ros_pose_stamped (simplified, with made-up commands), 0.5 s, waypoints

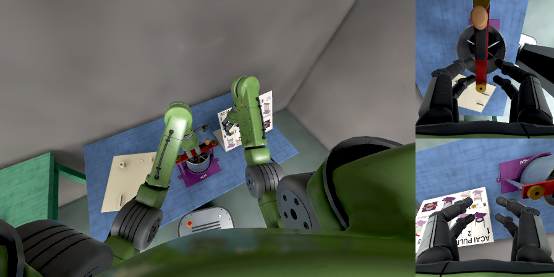R 472 -228 300, 0 0 -100, -9 100 0, 41, tips 18 -29 146, 18 28 146, -18 28 147, -18 -29 146. L 402 -7 304, 4 -7 -100, -97 -26 -2, 35, tips 18 25 147, 18 -26 147, -18 -25 147, -18 25 147. Base. Camera 99 -15 904, 50 -11 -86, -21 -98 0
right_pose: {position: {x: 0.4716, y: -0.2276, z: 0.2997}, orientation: {x: 0.044, y: -0.999, z: 0.000, w: 0.002}}
right_gripper: {position: 0.0408}
right_thumb: {thumb_x: 0.0181, thumb_y: -0.0287, thumb_z: 0.1464}
right_index: {index_x: 0.0184, index_y: 0.0282, index_z: 0.1464}
right_middle: {middle_x: -0.0184, middle_y: 0.0281, middle_z: 0.1468}
right_ring: {ring_x: -0.0184, ring_y: -0.0287, ring_z: 0.1463}
left_pose: {position: {x: 0.4018, y: -0.0066, z: 0.3044}, orientation: {x: 0.791, y: -0.610, z: 0.036, w: 0.017}}
left_gripper: {position: 0.0351}
left_thumb: {thumb_x: 0.0183, thumb_y: 0.0252, thumb_z: 0.1466}
left_index: {index_x: 0.0184, index_y: -0.0259, index_z: 0.1467}
left_middle: {middle_x: -0.0184, middle_y: -0.0250, middle_z: 0.1467}
left_ring: {ring_x: -0.0184, ring_y: 0.0248, ring_z: 0.1468}
base: {forward: 0.0000, left: 0.0000, turn_left: 0.000}

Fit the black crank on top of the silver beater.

right_pose: {position: {x: 0.4710, y: -0.2272, z: 0.3000}, orientation: {x: 0.044, y: -0.999, z: 0.001, w: 0.002}}
right_gripper: {position: 0.0406}
right_thumb: {thumb_x: 0.0181, thumb_y: -0.0288, thumb_z: 0.1464}
right_index: {index_x: 0.0184, index_y: 0.0279, index_z: 0.1464}
right_middle: {middle_x: -0.0184, middle_y: 0.0278, middle_z: 0.1467}
right_ring: {ring_x: -0.0184, ring_y: -0.0288, ring_z: 0.1462}
left_pose: {position: {x: 0.3046, y: 0.0279, z: 0.3130}, orientation: {x: 0.791, y: -0.610, z: 0.034, w: 0.009}}
left_gripper: {position: 0.0348}
left_thumb: {thumb_x: 0.0183, thumb_y: 0.0256, thumb_z: 0.1467}
left_index: {index_x: 0.0184, index_y: -0.0265, index_z: 0.1471}
left_middle: {middle_x: -0.0184, middle_y: -0.0249, middle_z: 0.1468}
left_ring: {ring_x: -0.0184, ring_y: 0.0252, ring_z: 0.1469}
base: {forward: 0.0000, left: -0.0002, turn_left: 0.000}
